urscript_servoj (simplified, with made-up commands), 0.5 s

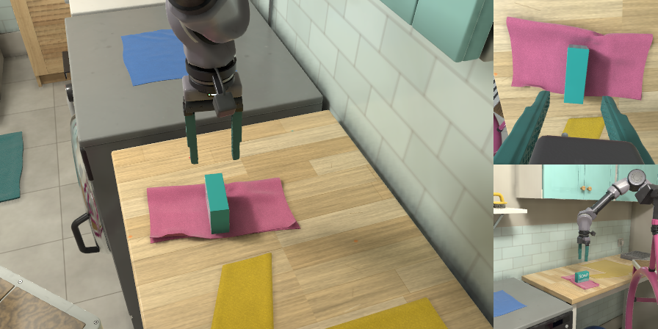R joints -63 43 28 97 -41 54 -38, 301 501 1001, 0 0 -100, 80 59 0, 55. Camera 600 5 1514, -32 66 -68, 89 45 2
servoj([-1.0973, 0.7456, 0.4871, 1.7013, -0.7074, 0.9410, -0.6594])
rq_move(80)

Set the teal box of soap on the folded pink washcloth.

servoj([-1.0972, 0.7421, 0.4897, 1.6964, -0.7066, 0.9534, -0.6668])
